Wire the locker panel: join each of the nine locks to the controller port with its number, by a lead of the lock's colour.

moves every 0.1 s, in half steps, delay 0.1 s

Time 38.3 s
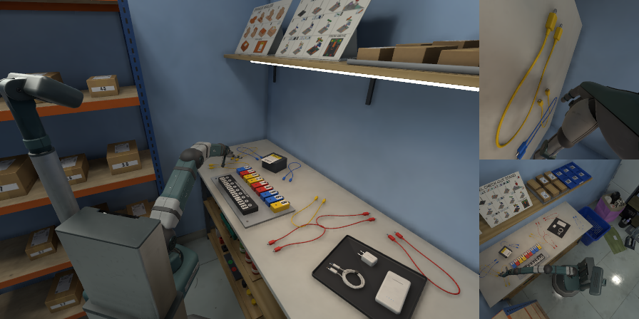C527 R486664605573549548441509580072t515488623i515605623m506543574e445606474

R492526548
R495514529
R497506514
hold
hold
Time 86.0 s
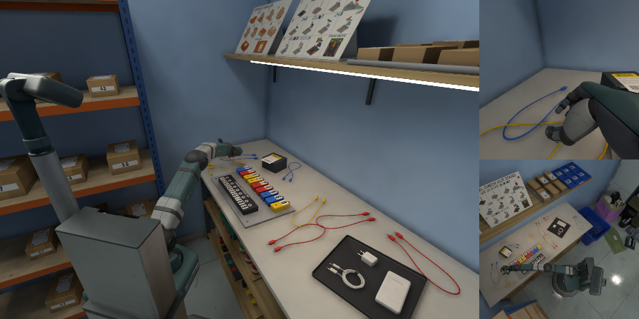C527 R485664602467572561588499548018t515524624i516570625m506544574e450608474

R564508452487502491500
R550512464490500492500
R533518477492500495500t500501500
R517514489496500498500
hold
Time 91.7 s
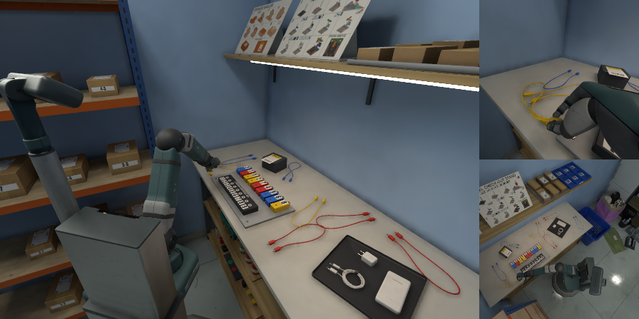C527 R450666561463582544574498567002t516533625i516556626m507545563e435574446

R462492451498494501500
R466494458
R475496471500496500500
R485498484
R493500493
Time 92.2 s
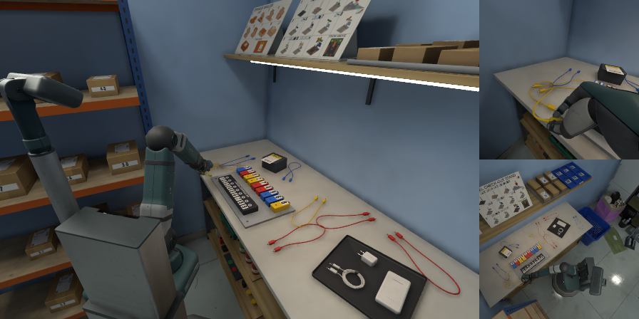C527 R440664548461582542571498570002t516533625i516556626m507545563e432568436

hold
hold
hold
hold
hold
R497498492
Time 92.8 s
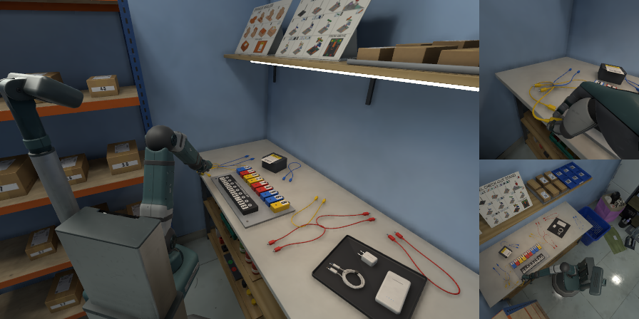C527 R440664548461582542571498570002t516533625i516556626m507545563e431568436

R497496483
R496492467
R495490454
R493488440
R492488434
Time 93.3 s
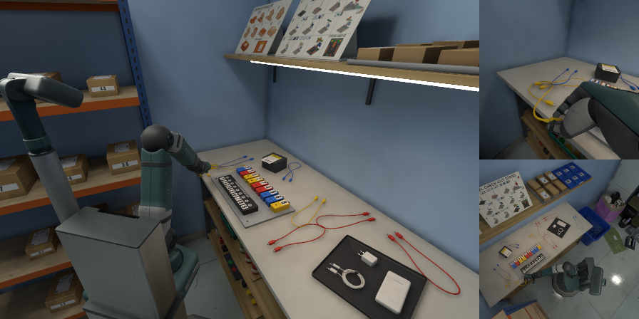C527 R439662541461582542571498570002t516533625i516556626m507545563e430566430

R491486433
R490486431
R491486430
R492488432
R492488439498500501500
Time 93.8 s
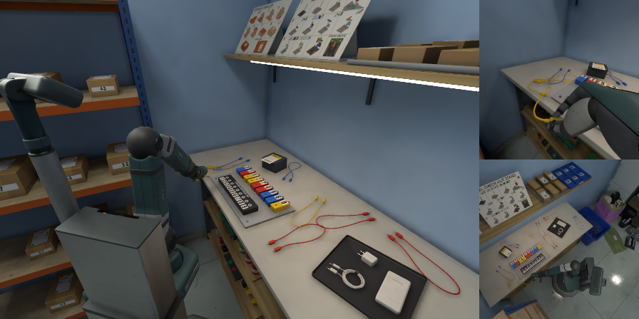C527 R437658521462582542571497570002t516533625i516556626m507545563e428561412

R491490449
R494492464
R496496479
R499498491
R499500498
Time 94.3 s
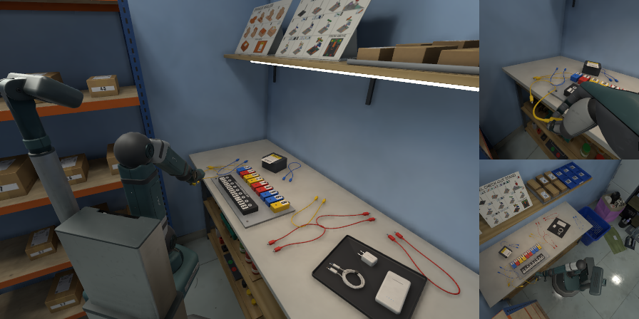C527 R435656510462582542572498570002t516533625i516556626m507545563e425560398

hold
hold
R500498500500500500500
hold
R500500500
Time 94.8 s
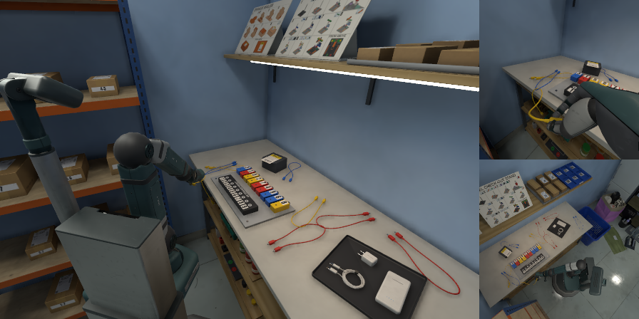C527 R435656510462582542572498570002t516533625i516556626m507545563e425560398

hold
hold
hold
hold
hold
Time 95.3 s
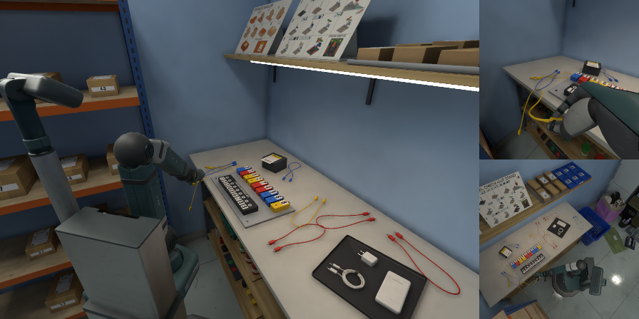C527 R435656510462582542572498570002t516533625i516556626m507545563e425560398

hold
hold
hold
hold
hold
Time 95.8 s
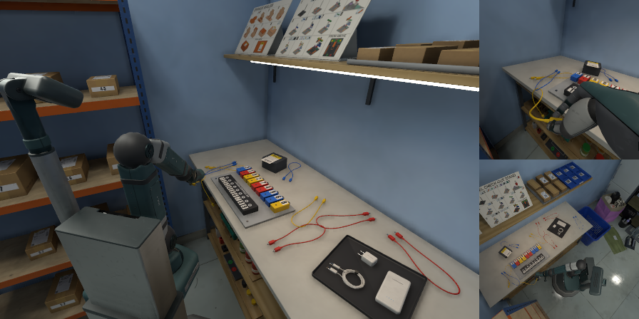C527 R435656510462582542572498570002t516533625i516556626m507545563e425560398

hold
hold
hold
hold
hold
